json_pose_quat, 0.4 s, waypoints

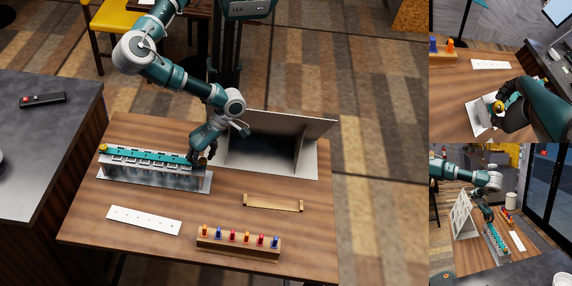R 435 -184 127, 0 0 -100, 33 -94 0, 31, tips 14 24 125, 24 69 125, 7 69 125, -10 40 66, -21 39 59. Base. Camera 1197 -329 1099, -64 15 -75, 19 98 4
{"arm": {"position": [0.435, -0.184, 0.127], "rotation": [0.002, 0.986, 0.169, 0.001], "gripper": 0.031, "thumb": [0.014, 0.024, 0.125], "index": [0.024, 0.069, 0.125], "middle": [0.007, 0.069, 0.125], "ring": [-0.010, 0.040, 0.066], "little": [-0.021, 0.039, 0.059]}, "base": [0.000, 0.000, 0.000]}

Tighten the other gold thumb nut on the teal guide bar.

{"arm": {"position": [0.435, -0.185, 0.127], "rotation": [0.001, 0.993, 0.120, 0.000], "gripper": 0.020, "thumb": [0.016, 0.034, 0.123], "index": [0.023, 0.064, 0.125], "middle": [0.006, 0.064, 0.124], "ring": [-0.010, 0.040, 0.065]}, "base": [0.000, 0.000, -0.001]}
